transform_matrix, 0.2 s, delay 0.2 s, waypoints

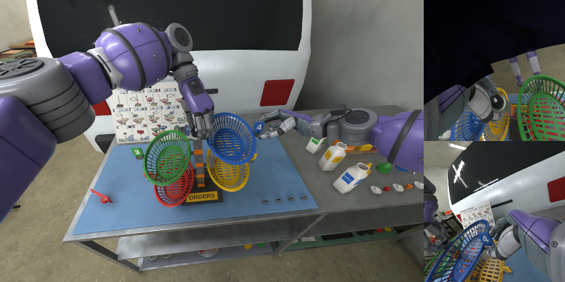R 498 -202 1067, 1 87 -50, 100 0 1, 24, tips 15 27 125, 24 66 125, 6 66 125, -10 40 66. L 494 -5 1092, 0 1 -100, 86 50 1, 38, tips 15 -20 124, 24 -74 125, 6 -73 126, -10 -40 65. Base. Head -6 44. Camera 136 -10 1387, 72 -8 -69, -11 -99 0
right matrix: -0.004 1.000 0.008 0.498 0.501 -0.005 0.866 -0.202 0.866 0.007 -0.501 1.067; gripper: 0.024; thumb: 0.015 0.027 0.125; index: 0.024 0.066 0.125; middle: 0.006 0.066 0.125; ring: -0.010 0.040 0.066
left matrix: -0.504 0.864 0.002 0.494 0.864 0.504 0.007 -0.005 0.005 0.005 -1.000 1.092; gripper: 0.038; thumb: 0.015 -0.020 0.124; index: 0.024 -0.074 0.125; middle: 0.006 -0.073 0.126; ring: -0.010 -0.040 0.065
base: 0.000 0.000 0.000
head: -0.108 0.760

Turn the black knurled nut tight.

right matrix: 0.004 1.000 0.001 0.498 0.508 -0.003 0.862 -0.201 0.862 -0.003 -0.508 1.067; gripper: 0.023; thumb: 0.015 0.027 0.124; middle: 0.006 0.065 0.125; ring: -0.010 0.041 0.065
left matrix: -0.984 0.180 -0.002 0.494 0.180 0.984 0.003 -0.004 0.002 0.002 -1.000 1.093; gripper: 0.039; thumb: 0.015 -0.021 0.125; index: 0.025 -0.074 0.125; ring: -0.010 -0.040 0.066
head: -0.110 0.760
